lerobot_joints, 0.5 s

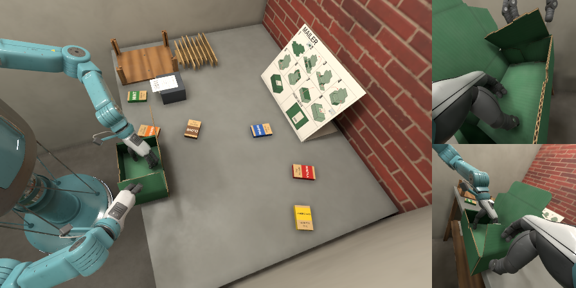R joints 41 27 -9 93 77 -83 -29, 538 -174 893, -5 40 -91, 58 76 30, 56, tips 16 11 124, 21 83 125, 4 82 125. L joints 72 23 -81 90 45 -52 46, 554 -1 799, -6 -16 -99, -87 49 -3, 56, tips 15 -11 125, 21 -82 125, 4 -83 126. Torso joints 244. Base. Camera 757 -407 1617, 10 49 -87, 99 -11 5
{"right_j1.pos": 40.8, "right_j2.pos": 26.7, "right_j3.pos": -9.0, "right_j4.pos": 93.2, "right_j5.pos": 77.0, "right_j6.pos": -82.6, "right_j7.pos": -29.0, "right_grip.pos": 58, "right_thumb_x.pos": 15.5, "right_thumb_y.pos": 11.4, "right_thumb_z.pos": 124.0, "right_index_x.pos": 20.7, "right_index_y.pos": 82.8, "right_index_z.pos": 125.3, "right_middle_x.pos": 4.1, "right_middle_y.pos": 82.2, "right_middle_z.pos": 125.3, "left_j1.pos": 72.1, "left_j2.pos": 23.3, "left_j3.pos": -80.5, "left_j4.pos": 89.6, "left_j5.pos": 45.4, "left_j6.pos": -51.8, "left_j7.pos": 45.6, "left_grip.pos": 58, "left_thumb_x.pos": 15.0, "left_thumb_y.pos": -11.0, "left_thumb_z.pos": 124.8, "left_index_x.pos": 21.0, "left_index_y.pos": -81.7, "left_index_z.pos": 125.4, "left_middle_x.pos": 4.0, "left_middle_y.pos": -82.5, "left_middle_z.pos": 125.5, "t1.pos": 244.3, "forward.pos": 0.0, "left.pos": 0.0, "turn_left.pos": 0.0}

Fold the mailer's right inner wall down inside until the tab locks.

{"right_j1.pos": 51.4, "right_j2.pos": 23.3, "right_j3.pos": -17.3, "right_j4.pos": 79.3, "right_j5.pos": 80.2, "right_j6.pos": -89.8, "right_j7.pos": -50.1, "right_grip.pos": 58, "right_thumb_x.pos": 15.5, "right_thumb_y.pos": 11.3, "right_thumb_z.pos": 124.0, "right_index_x.pos": 21.7, "right_index_y.pos": 82.6, "right_index_z.pos": 125.3, "right_middle_x.pos": 4.1, "right_middle_y.pos": 82.3, "right_middle_z.pos": 125.3, "left_j1.pos": 71.7, "left_j2.pos": 22.8, "left_j3.pos": -81.1, "left_j4.pos": 87.9, "left_j5.pos": 47.0, "left_j6.pos": -51.5, "left_j7.pos": 44.3, "left_grip.pos": 60, "left_thumb_x.pos": 15.0, "left_thumb_y.pos": -12.0, "left_thumb_z.pos": 123.8, "left_index_x.pos": 20.9, "left_index_y.pos": -81.9, "left_index_z.pos": 125.4, "left_middle_x.pos": 4.3, "left_middle_y.pos": -86.8, "left_middle_z.pos": 128.1, "t1.pos": 243.6, "forward.pos": -0.1, "left.pos": 0.1, "turn_left.pos": 0.0}
